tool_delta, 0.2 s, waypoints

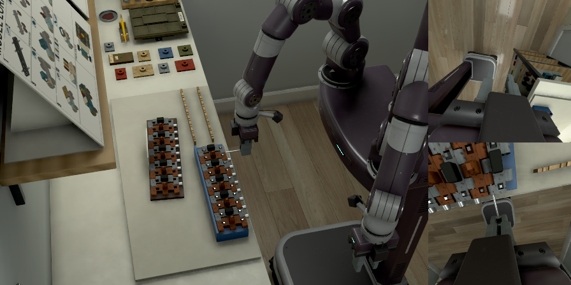R 89 1281 1202, 0 100 0, -19 0 98, 11. L 348 1187 749, 0 100 1, -98 0 -20, 30. Base. Camera 1331, 0 72 69, 100 0 0

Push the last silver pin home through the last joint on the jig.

R543500501500501500489 L500500500500500500500 B499501500
